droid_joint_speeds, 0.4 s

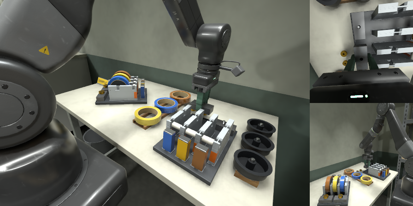R joints 15 42 92 0 45 82, 502 -188 82, 0 0 -100, -99 13 0, 36. Torso joints 463. Base. Camera 21 -290 331, 75 47 -46, 54 -84 1

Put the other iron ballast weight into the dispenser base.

[-0.01, 0.03, 0.02, -0.03, -0.05, 0.04, 1.00, 0.000, 0.000, 0.000, 0.000]
